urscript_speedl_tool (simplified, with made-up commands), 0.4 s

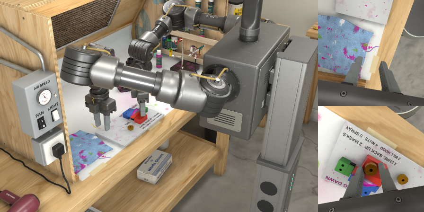R -77 968 1493, 0 100 0, 14 0 -99, 30. L -215 880 1262, 0 100 0, 81 0 -58, 35. Base. Camera 1025, 0 53 85, 100 1 0

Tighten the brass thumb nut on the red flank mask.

right: speedl(in_tool([0.001, -0.001, -0.017, 0.00, -0.01, -1.89]), a=5)
right: rq_move(184)
left: speedl(in_tool([0.000, 0.000, 0.000, 0.00, 0.00, 0.00]), a=5)
left: rq_move(173)
set_base([0.000, 0.000, 0.000])
